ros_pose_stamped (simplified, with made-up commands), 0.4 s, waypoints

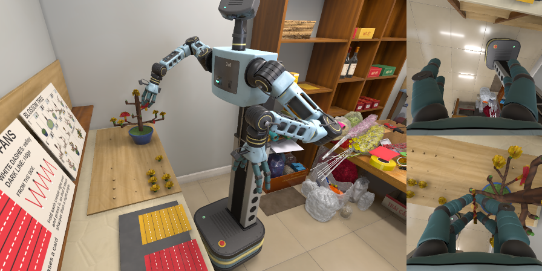R 396 -417 313, 46 3 -89, 7 -100 0, 1, tips 19 -9 131, 19 9 132, -19 10 131, -19 -8 131. L 260 397 286, 0 0 -100, 0 -100 0, 112, tips 19 66 131, 19 -66 131, -19 -66 131, -19 66 131. Base. Camera 692 820 751, -44 -77 -47, -87 49 2
right_pose: {position: {x: 0.3957, y: -0.4168, z: 0.3127}, orientation: {x: -0.971, y: -0.032, z: -0.235, w: 0.005}}
right_gripper: {position: 0.0012}
right_thumb: {thumb_x: 0.0189, thumb_y: -0.0088, thumb_z: 0.1308}
right_index: {index_x: 0.0186, index_y: 0.0085, index_z: 0.1316}
right_middle: {middle_x: -0.0186, middle_y: 0.0099, middle_z: 0.1306}
right_ring: {ring_x: -0.0186, ring_y: -0.0077, ring_z: 0.1306}
left_pose: {position: {x: 0.2596, y: 0.3970, z: 0.2860}, orientation: {x: 1.000, y: 0.000, z: -0.001, w: 0.001}}
left_gripper: {position: 0.1117}
left_thumb: {thumb_x: 0.0186, thumb_y: 0.0661, thumb_z: 0.1310}
left_index: {index_x: 0.0186, index_y: -0.0661, index_z: 0.1310}
left_middle: {middle_x: -0.0186, middle_y: -0.0661, middle_z: 0.1310}
left_ring: {ring_x: -0.0186, ring_y: 0.0661, ring_z: 0.1310}
base: {forward: 0.0000, left: 0.0000, turn_left: 0.000}

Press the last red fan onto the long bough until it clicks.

right_pose: {position: {x: 0.3035, y: -0.4540, z: 0.2628}, orientation: {x: -0.972, y: 0.044, z: -0.231, w: -0.011}}
right_gripper: {position: 0.0000}
right_thumb: {thumb_x: 0.0189, thumb_y: 0.0039, thumb_z: 0.1252}
right_index: {index_x: 0.0186, index_y: -0.0120, index_z: 0.1213}
right_middle: {middle_x: -0.0186, middle_y: -0.0069, middle_z: 0.1224}
right_ring: {ring_x: -0.0186, ring_y: 0.0104, ring_z: 0.1211}
left_pose: {position: {x: 0.2591, y: 0.3971, z: 0.2862}, orientation: {x: 1.000, y: 0.000, z: -0.001, w: 0.001}}
base: {forward: 0.0001, left: 0.0001, turn_left: 0.000}
